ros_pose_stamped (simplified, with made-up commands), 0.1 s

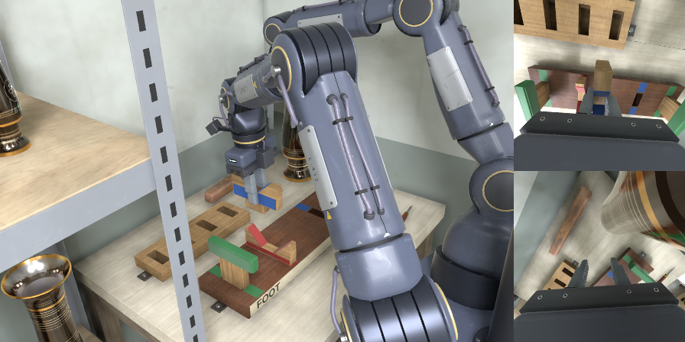R 572 -229 196, 7 -1 -100, -71 -70 -4, 42. L 483 -26 125, -6 -2 -100, 5 -100 2, 20. Camera -107 615 653, 59 -65 -48, -76 -65 -6
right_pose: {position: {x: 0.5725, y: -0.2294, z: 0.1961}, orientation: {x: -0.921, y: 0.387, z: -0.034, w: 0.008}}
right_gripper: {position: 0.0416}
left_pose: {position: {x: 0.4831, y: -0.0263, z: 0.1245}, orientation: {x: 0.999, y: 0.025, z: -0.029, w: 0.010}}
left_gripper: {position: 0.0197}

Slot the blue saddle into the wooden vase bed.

right_pose: {position: {x: 0.6064, y: -0.2240, z: 0.2041}, orientation: {x: -0.891, y: 0.451, z: -0.050, w: 0.026}}
left_pose: {position: {x: 0.4590, y: -0.0713, z: 0.1198}, orientation: {x: 0.999, y: 0.016, z: -0.040, w: 0.010}}
left_gripper: {position: 0.0000}
